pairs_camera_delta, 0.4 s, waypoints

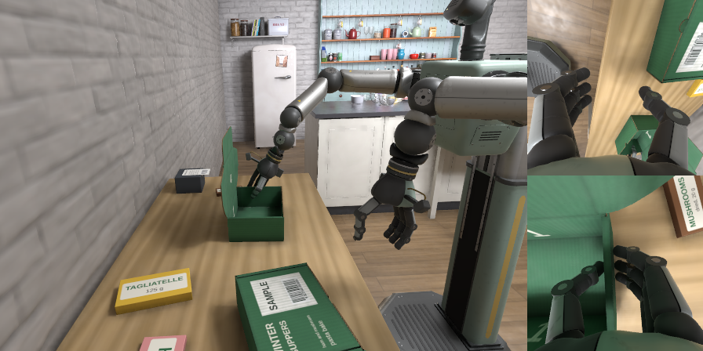R -37 64 1257, -47 83 30, 0 -34 94, 12, tips 0 -23 143, 23 7 146, 0 6 145, -23 6 146. L 255 135 746, -21 92 33, -95 -13 -27, 72, tips 0 46 145, 23 -44 147, 0 -44 147, -23 -44 147. Base. Camera 541, -3 -94 -34

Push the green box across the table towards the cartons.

R: position x=+23 y=-39 z=-25 rotation rx=-0.2 ry=+8.0 rz=-22.6 grip=+22 thumb thumb_x=+0 thumb_y=-7 thumb_z=+1 index index_x=+0 index_y=+15 index_z=+0 middle middle_x=+0 middle_y=+14 middle_z=+1 ring ring_x=+0 ring_y=+15 ring_z=+0 | L: position x=+0 y=+0 z=+0 rotation rx=+0.0 ry=+0.0 rz=+0.0 grip=+1 middle middle_x=+0 middle_y=+0 middle_z=+0 ring ring_x=+0 ring_y=+0 ring_z=+0 | base forward=+0 left=+0 turn_left=+0.0
